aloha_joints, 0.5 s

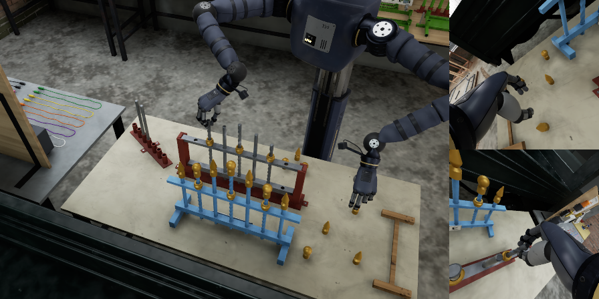R joints 92 29 -106 99 -133 81 -77, 605 -127 310, 7 -4 -100, 91 -40 8, 5, tips 15 37 124, 24 58 125, 6 56 125, -10 43 56, -22 41 51. L joints 58 81 -102 115 16 -49 99, 420 419 143, 0 0 -100, -91 -42 0, 40, tips 15 -19 124, 24 -74 125, 6 -74 125, -10 -40 66, -21 -39 59. Torso joints 850. Base. Camera 1343 652 1252, -51 -48 -71, -68 73 -1
[1.018, 1.408, -1.789, 2.006, 0.275, -0.862, 1.725, 0.42, 0.015, -0.019, 0.124, 0.024, -0.074, 0.125, 0.006, -0.074, 0.125, -0.010, -0.040, 0.066, -0.021, -0.039, 0.059, 1.611, 0.502, -1.851, 1.731, -2.313, 1.421, -1.347, 0.05, 0.015, 0.037, 0.124, 0.024, 0.058, 0.125, 0.006, 0.056, 0.125, -0.010, 0.043, 0.056, -0.022, 0.041, 0.051, 0.850, 0.000, 0.000, 0.000]

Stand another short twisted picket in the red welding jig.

[1.018, 1.407, -1.789, 2.005, 0.275, -0.860, 1.726, 0.42, 0.015, -0.019, 0.124, 0.024, -0.074, 0.125, 0.006, -0.074, 0.125, -0.010, -0.040, 0.066, -0.021, -0.039, 0.059, 1.539, 0.481, -1.887, 1.689, -2.385, 1.374, -1.305, 0.00, 0.017, 0.049, 0.120, 0.023, 0.051, 0.123, 0.006, 0.052, 0.123, -0.010, 0.043, 0.056, -0.021, 0.041, 0.052, 0.850, 0.000, 0.000, 0.000]
